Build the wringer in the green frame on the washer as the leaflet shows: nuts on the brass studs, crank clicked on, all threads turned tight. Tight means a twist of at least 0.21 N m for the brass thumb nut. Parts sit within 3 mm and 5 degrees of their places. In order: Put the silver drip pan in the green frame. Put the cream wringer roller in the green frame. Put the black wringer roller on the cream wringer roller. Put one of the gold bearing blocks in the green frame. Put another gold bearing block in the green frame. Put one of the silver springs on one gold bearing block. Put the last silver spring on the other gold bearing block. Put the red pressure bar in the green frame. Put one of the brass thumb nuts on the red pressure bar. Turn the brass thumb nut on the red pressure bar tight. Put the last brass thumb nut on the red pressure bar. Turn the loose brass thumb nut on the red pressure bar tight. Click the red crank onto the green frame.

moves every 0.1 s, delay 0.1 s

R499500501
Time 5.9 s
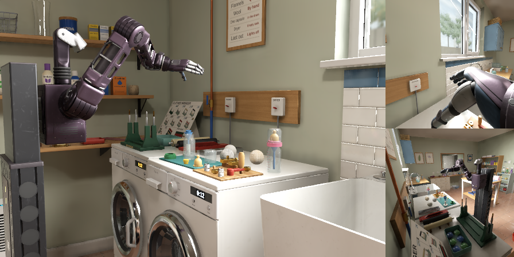C505 R502477648563560549577463448080t513490603i518589604m503590605r489590602l476588586e445444575

hold
Ri501500500r500491501l500498501
Rm501500500r500464495l502480506
R498499500i502500500m502500500r502446473l505455497
Rr502455456l506448474
Rl504465460
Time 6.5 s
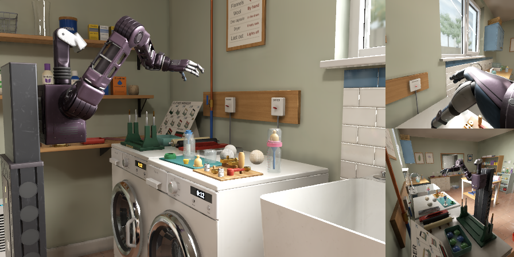C505 R502477648563560549577463448080t513490603i519589604m504590605r489555597l478568591e445444575

hold
Rl500499486
Rr500500498l501500498
R499501501r500500498l500500498
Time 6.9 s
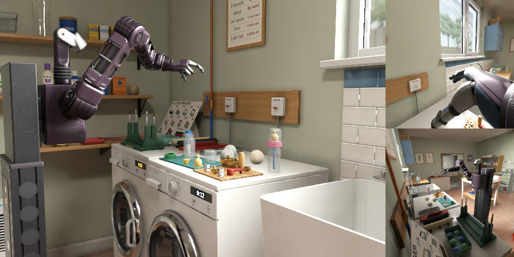C505 R502477648563560549577463448080t513489603i520589604m505590605r491533559l482532552e445444575

R499504501501500503500
R499510501503500507500r500500498
R498517501505500511500e505503497
R496523502506500516500e506504497
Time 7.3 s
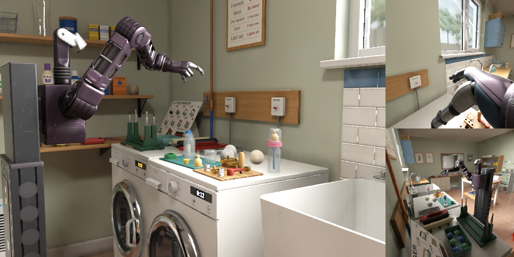C505 R502480648559563551579469447080t513489603i520589604m505590605r491533557l482532551e446444574

R493529502509500521500r500500499e509506495
R490534504512501526500e512509493
R486537505514502530500e514511492
R482536507517503534500r500501499e515513490
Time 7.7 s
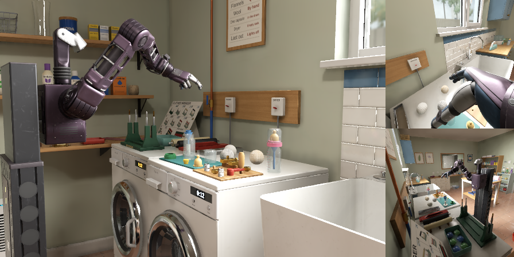C505 R498493650538570560583502444080t513489603i520589604m505590605r491533556l482532550e450447573

R477534510520504537500e516514489
R473529513523506541500e517516487
R471522515525508543500e518518486
R472514517527511546500e519521485
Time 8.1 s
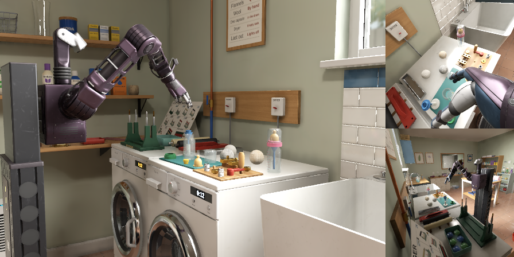C505 R488506654507562578562559448080t513489603i520589604m505590605r491534555l482532550e456452569

R475504518529514547500e518522483
R482493518531518549500e517524482
R491484516532521550500e517525481
R503477513531525551500e516527480
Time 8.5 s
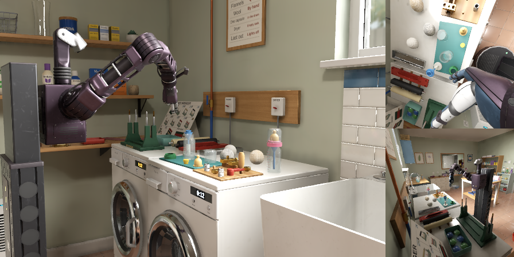C505 R479506662498524597498597476080t513489603i520589604m505590605r491534555l482532550e463460563

R517475507530528551500e514528479
R530475501529531551500e512528479
R543479492527533551500e511529478
R551487484524534551500e509528478
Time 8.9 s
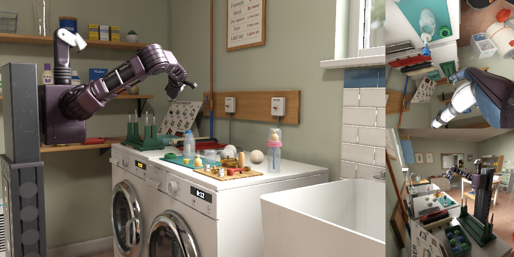C505 R489495664534494594435571528080t513489603i520589604m505590605r491534555l482532550e468470555

R557497476522535551500e506527478
R558508469519535550500e504526479
R556518463516534548500
R550527459514532546500
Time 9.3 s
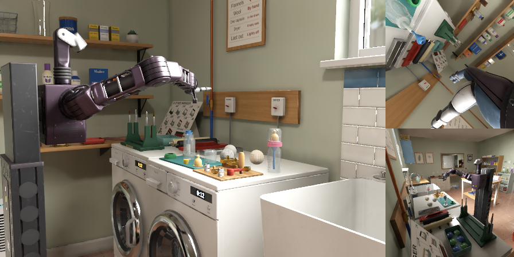C505 R513496653575510566434504575080t513489603i520589604m505590605r491534555l482532550e471481547

R542534457512530545500e499522480
R533538457510528542500e498520481
R524540459508525540500e497518483
R515539463506522537500e496516484
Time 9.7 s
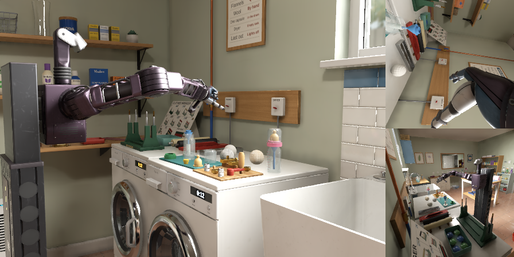C505 R530511634577551538481462591080t513489603i520589604m505590605r491534555l482532550e471490539

R509537466505519534500
R503533471505517530500
R499527476504514525500
R497523481503511521500e497508492
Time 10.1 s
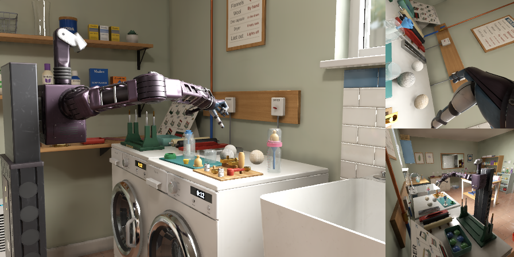C505 R533527621555580525524456587080t513489603i520589604m505590605r491534555l482532550e469495534

R496518485502508517500e498508494
R496513489502506512500
R497507494501503507500
hold
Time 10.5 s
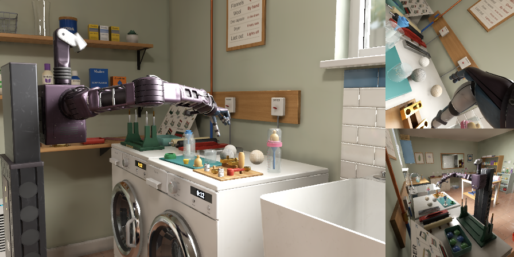C505 R532534615538589524542460582080t513489603i520589604m505590605r491534555l482532550e468498531

hold
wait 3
R498499501
R497498501
hold
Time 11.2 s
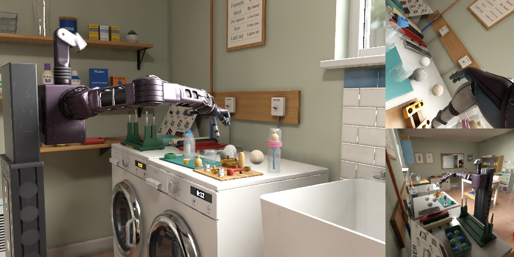C505 R531535615537590523543461582080t513489603i520589604m505590605r491534555l482532550e468498531

hold
hold
B502501503
B507504513
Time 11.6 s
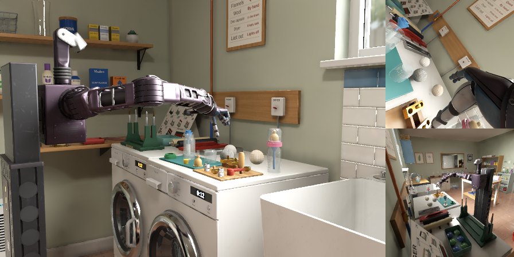C505 R531534615537590523543461582080t513489603i520589604m505590605r491534555l482532550e468498531

B516508528
B525513543
B532518556
B537521566
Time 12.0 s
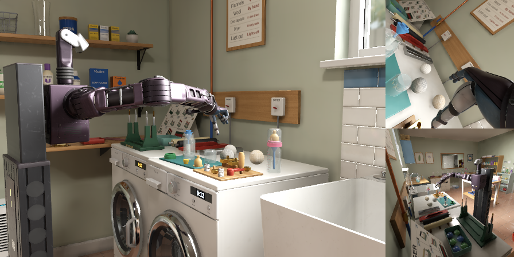C505 R532534632536590526536461584080t513489603i520589604m505590605r491534555l482532550e475498544

B539522571
B540523573
B539522569
B535520562
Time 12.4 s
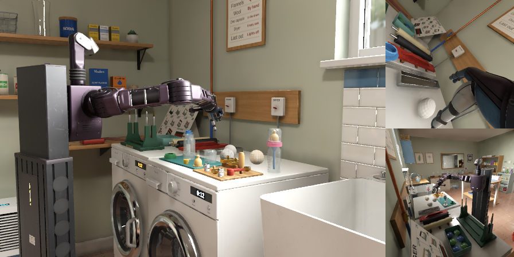C505 R528534683530590533518461590080t513489603i520589604m505590605r491534555l482532550e490498585

B530517553
B522512539
B514507524
hold
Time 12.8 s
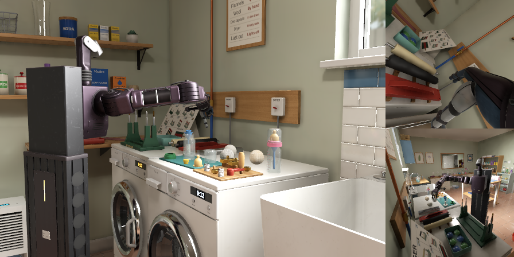C505 R518534722524590537504461592080t513489603i520589604m505590605r491534555l482532550e496498618

hold
hold
hold
hold
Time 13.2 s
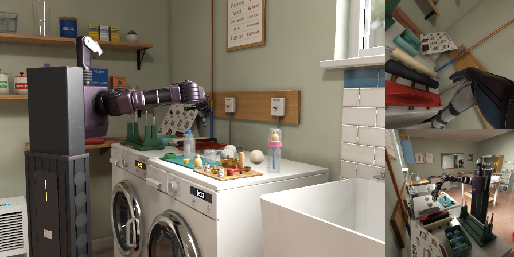C505 R517534724524590538503461592080t513489603i520589604m505590605r491534555l482532550e497498621

hold
hold
R504508497496497497500t500502501i500498501m500498500
R510518495492493494500t500505501i500495501m500495500
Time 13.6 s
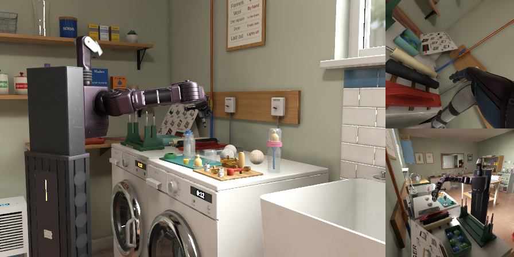C505 R517534725523590537503461592080t513489603i520589604m505590605r491534555l482532550e497498622

R516528493488489490500i500495501
R519532492486486488500t500503501i500498500m500499500
R521533491485483488500t500509502i500497501m500497501r500500499l501501499
R521531490486481489500t500501500i500499500m500498500r500499500l501500500
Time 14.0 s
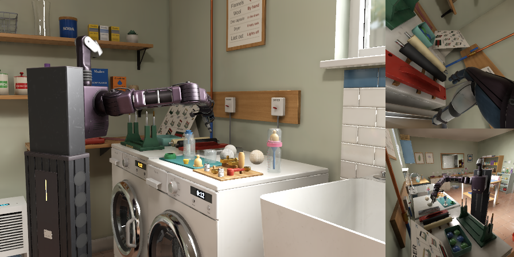C505 R523544722530591527486476596078t513494604i520584605m505585605r491534555l482532550e497499625

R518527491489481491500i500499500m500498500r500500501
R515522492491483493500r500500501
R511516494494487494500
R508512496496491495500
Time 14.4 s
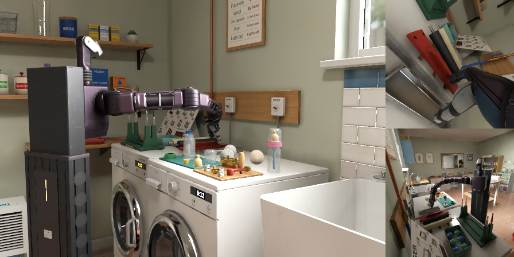C505 R532556718535591521460495592075t513496605i520583605m505583605r492534556l482532550e497505631

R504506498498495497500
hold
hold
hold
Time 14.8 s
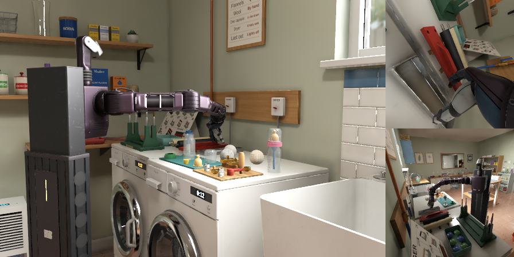C505 R534559717537591521452500588075t513495604i520583605m505583605r492534556l482532550e497507633

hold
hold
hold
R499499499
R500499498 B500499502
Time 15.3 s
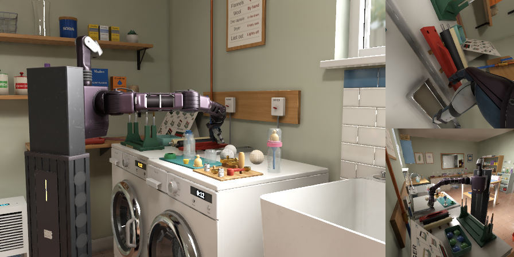C505 R534559717537591520452500588075t513495604i520583605m505583605r492534556l482532550e497507633

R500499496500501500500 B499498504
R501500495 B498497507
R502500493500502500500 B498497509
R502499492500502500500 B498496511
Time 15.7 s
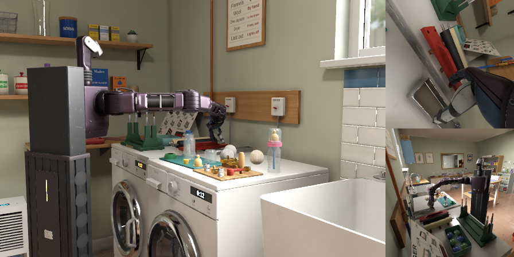C505 R534559717537591521452500588075t513495604i520583605m505583605r492534556l482532550e498507633

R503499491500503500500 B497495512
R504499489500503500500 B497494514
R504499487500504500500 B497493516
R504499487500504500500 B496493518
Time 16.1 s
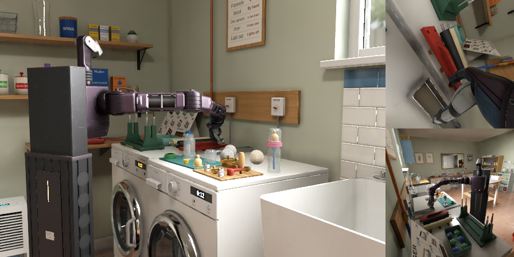C505 R534559717537591521452499588075t513495604i520583605m505583605r492534556l482532550e499507632

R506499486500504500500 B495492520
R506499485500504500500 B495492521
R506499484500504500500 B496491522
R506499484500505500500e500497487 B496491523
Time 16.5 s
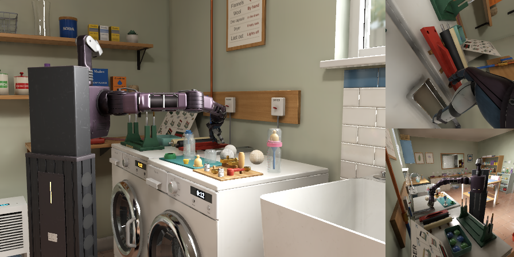C505 R534559717537591520452499588075t513495604i520583605m505583605r492534556l482532550e502507631

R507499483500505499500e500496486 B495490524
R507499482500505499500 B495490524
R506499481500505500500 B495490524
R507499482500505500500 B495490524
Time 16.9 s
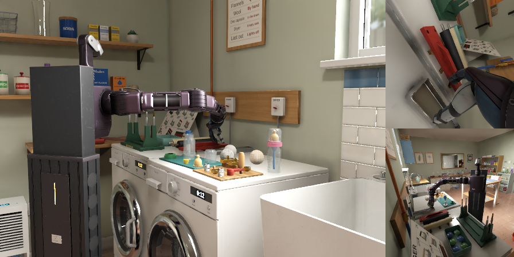C505 R534559718537590521452500588075t513495604i520583605m505583605r492534556l482532550e504506630

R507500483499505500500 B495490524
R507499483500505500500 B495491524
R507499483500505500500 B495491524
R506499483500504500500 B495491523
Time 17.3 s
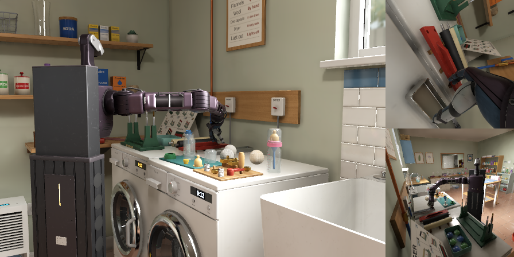C505 R534559718537591521452500588075t513495604i520583605m505583605r492534556l482532550e507506629

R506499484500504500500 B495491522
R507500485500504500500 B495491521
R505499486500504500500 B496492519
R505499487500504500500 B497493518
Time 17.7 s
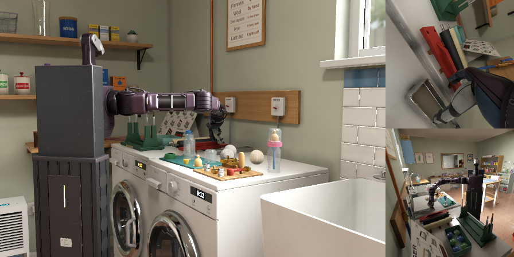C505 R534559718537591521451500587075t513495604i520583605m505583605r492534556l482532550e510507628

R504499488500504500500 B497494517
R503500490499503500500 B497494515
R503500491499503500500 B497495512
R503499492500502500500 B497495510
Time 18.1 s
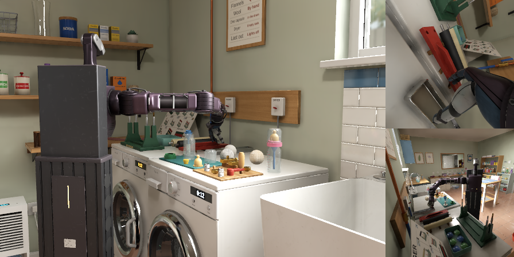C505 R534559718537591520452500588075t513495604i520583605m505583605r492534556l482532550e512508627

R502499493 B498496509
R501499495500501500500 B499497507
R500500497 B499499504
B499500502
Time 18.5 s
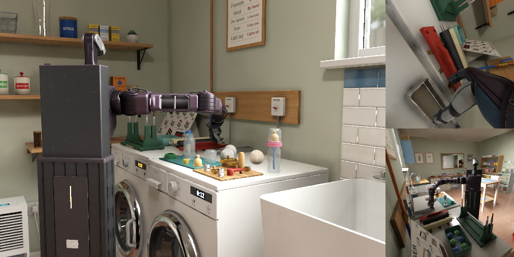C505 R534559718536591521451500587075t513495604i520583605m505583605r492534556l482532550e513508627

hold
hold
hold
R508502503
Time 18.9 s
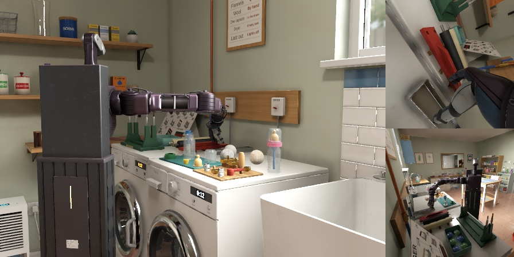C505 R534559718536591521451500587075t513495604i520583605m505583605r492534556l482532550e513508627

R516505506
R523508509
R525509511500501499500
R526510511
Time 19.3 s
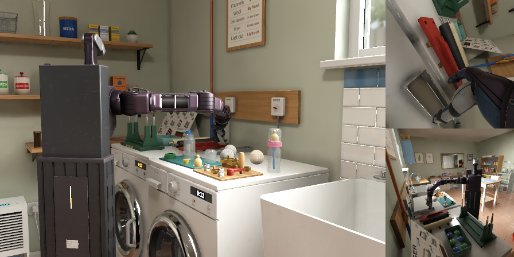C505 R541562721536591520451500587075t513495604i520583605m505583605r492534556l482532550e513508632

R523511509
R518513507
R512515505
R507515504
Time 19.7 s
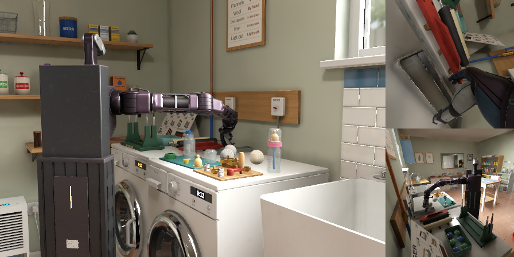C505 R550567724537591520452500588075t513495604i520583605m505583605r492534556l482532550e512510642

R505513503
R502508501
hold
R499499499
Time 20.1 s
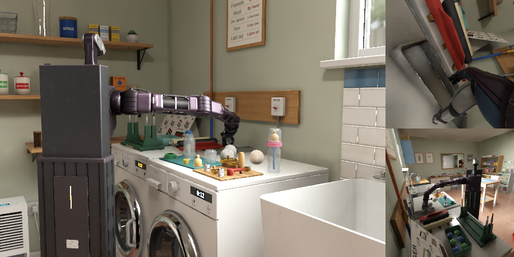C505 R552572726537591520452500588075t513495604i520583605m505583605r492534556l482532550e510513647

hold
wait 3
Rt500512500i500488500m500489500
hold
Rt500512500i500489500m500489500
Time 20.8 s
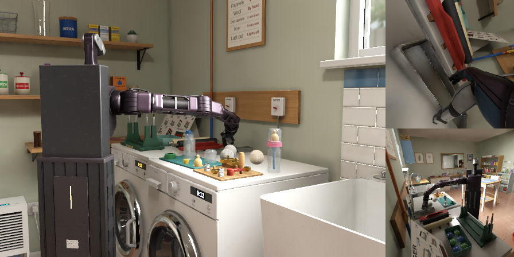C505 R552572726537591520452500588072t513497605i520581606m505582606r492534556l482532550e510513647

Rt500499500i500489500m500488500
Rt500495500i500501500m500488500
Rt500508500i500499500m500499500r500500499l500500499
Rt501526497i499495499m500499498r500500498l500500498
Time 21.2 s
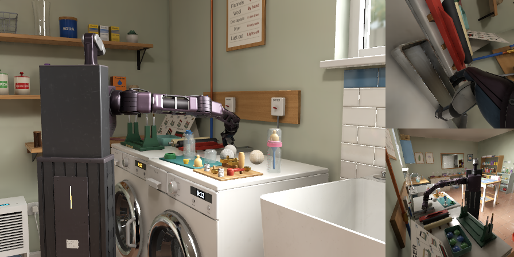C505 R552572726537591520452500588054t513502605i520569606m505568606r492534556l482532550e510513647

Rt502538493i499487498m500495497r500500497
Ri499486498m500487496l501500498
Rt502531493i499481498m500483496r500500498l501500498
Rm499482496r500500498
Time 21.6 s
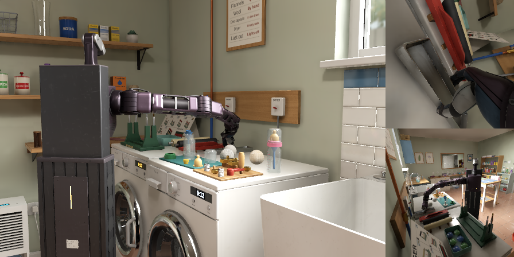C505 R552572726537591520452500588050t513509604i520572605m506572605r492534553l483532548e511513647

Rr500500498l500500498
Rr500500498l500500498
R499497500
R499489500m500484497r500500498l500501498
R498479500
R495471499500502500500
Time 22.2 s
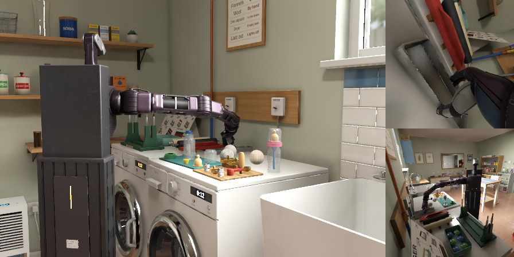C505 R552571726537591520452500588050t513508605i520571605m505571605r492533550l482533545e511512647

R489467500499503500500r500501498l500501499
R474466503498505500500
R458467505498506500500
R444471505498508500500e502488483
